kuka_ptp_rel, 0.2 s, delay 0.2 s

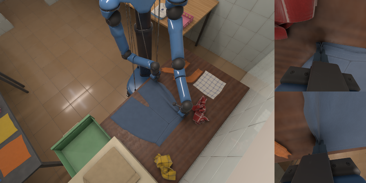R joints -51 2 104 0 -104 9, 316 76 34, 3 3 -100, 67 -74 0, 4. L joints 5 43 39 0 -82 37, 667 265 25, 1 1 -100, 67 -75 0, 6. Torso joints 682. Base. Camera 986 -28 1232, -43 -6 -90, 4 100 -8

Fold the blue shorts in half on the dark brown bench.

R: PTP_REL {A1 2.76, A2 -0.71, A3 4.61, A4 -0.04, A5 -1.25, A6 -2.81}
R: GRIP(3.7)
L: PTP_REL {A1 -0.61, A2 -0.43, A3 2.78, A4 -0.80, A5 -1.79, A6 0.65}
L: GRIP(4.0)
